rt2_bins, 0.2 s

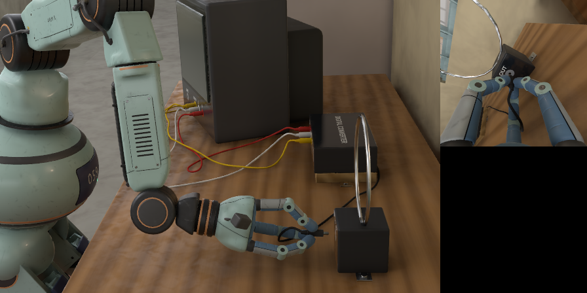R 518 -374 53, 98 2 -22, -22 0 -98, 6, tips 0 -15 146, 6 5 146, -8 5 145. Base. Camera 480 -1315 569, -9 93 -35, 100 8 -6

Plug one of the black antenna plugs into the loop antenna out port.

0 130 128 127 127 125 126 255 128 128 128 128 128 128 128 128 128 128 128 128
